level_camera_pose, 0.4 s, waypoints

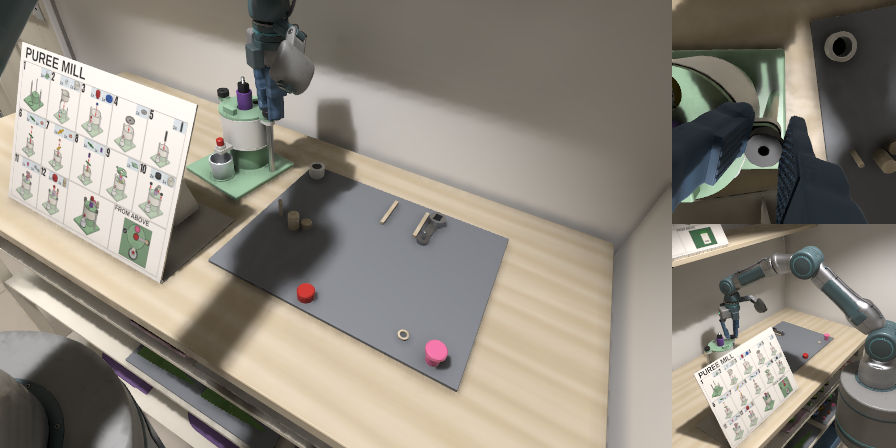R -100 385 742, 0 100 1, 56 0 -83, 22. Base. Camera 546, 4 68 73, 100 -6 0
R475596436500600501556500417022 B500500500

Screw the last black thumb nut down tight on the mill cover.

R473596434500600501471501404014
